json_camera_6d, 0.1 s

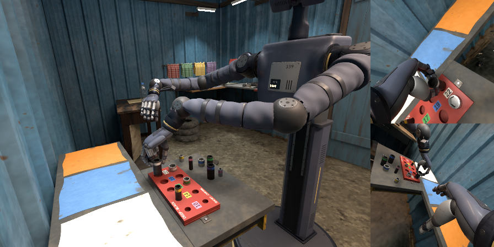R -157 -25 984, 2 100 -5, -10 -5 -99, 96, tips 15 -12 123, 21 106 124, 4 106 125, -13 107 122, -28 104 102. L -104 139 714, 5 95 29, 98 -10 15, 24, tips 15 -26 124, 24 -65 126, 6 -66 125, -10 -43 56, -22 -42 51. Base. Camera 1207, -5 -95 -29
{"right": {"position": [-0.157, -0.025, 0.984], "rotation": [0.995, -0.021, -0.097, -0.098, -0.049, -0.994], "gripper": 0.096, "thumb": [0.015, -0.012, 0.123], "index": [0.021, 0.106, 0.124], "middle": [0.004, 0.106, 0.125], "ring": [-0.013, 0.107, 0.122], "little": [-0.028, 0.104, 0.102]}, "left": {"position": [-0.104, 0.139, 0.714], "rotation": [-0.171, -0.282, 0.944, 0.984, -0.098, 0.149], "gripper": 0.024, "thumb": [0.015, -0.026, 0.124], "index": [0.024, -0.065, 0.126], "middle": [0.006, -0.066, 0.125], "ring": [-0.010, -0.043, 0.056], "little": [-0.022, -0.042, 0.051]}, "base": [0.000, 0.000, 0.000]}

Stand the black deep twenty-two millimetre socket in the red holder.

{"right": {"position": [-0.157, -0.025, 0.984], "rotation": [0.995, -0.021, -0.097, -0.098, -0.049, -0.994], "gripper": 0.096, "thumb": [0.015, -0.012, 0.123], "index": [0.021, 0.106, 0.124], "middle": [0.004, 0.106, 0.125], "ring": [-0.013, 0.107, 0.122], "little": [-0.028, 0.104, 0.102]}, "left": {"position": [-0.104, 0.142, 0.715], "rotation": [-0.171, -0.282, 0.944, 0.984, -0.098, 0.149], "gripper": 0.009, "thumb": [0.016, -0.044, 0.119], "index": [0.022, -0.054, 0.123], "middle": [0.006, -0.059, 0.123], "ring": [-0.010, -0.042, 0.056], "little": [-0.021, -0.041, 0.052]}, "base": [0.000, 0.000, 0.000]}
